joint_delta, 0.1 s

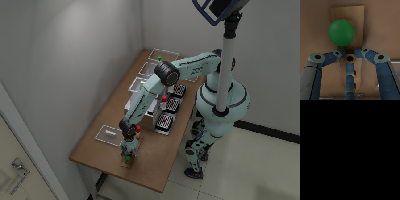R joints -52 69 68 -7 41 87, 358 496 745, 0 -1 -100, 87 -50 0, 20, tips 0 -18 146, 16 9 146, -16 9 145. Torso joints 308. Base. Camera -76 1237 2078, 26 -64 -72, -93 -36 -2

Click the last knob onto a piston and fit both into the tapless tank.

R500504487503504517485t500505498i493496497m507496496 B500500500
